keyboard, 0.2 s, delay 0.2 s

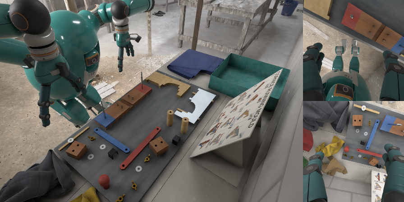R -253 363 394, -1 100 -5, 34 5 94, 126, tips 0 -75 146, 12 74 147, -12 74 147. L -134 476 817, 0 100 0, -24 0 -97, 126, tips 0 75 145, 12 -74 147, -12 -74 147. Base. Camera 686, -1 67 74, 100 2 0

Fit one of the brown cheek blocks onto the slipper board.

R> a15 f13 w2 e2
